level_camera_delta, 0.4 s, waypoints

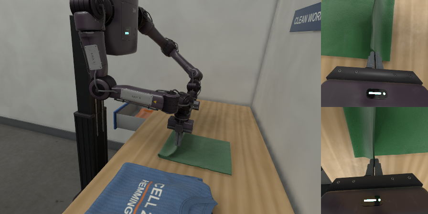R 113 474 789, -3 100 1, 96 3 -29, 2. L 187 474 1052, -17 85 -50, -96 -2 29, 2. Base. Camera 1372, 2 36 93, 100 -7 0

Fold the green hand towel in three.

R530530490502500504498 L529528491502500504498 B500500500
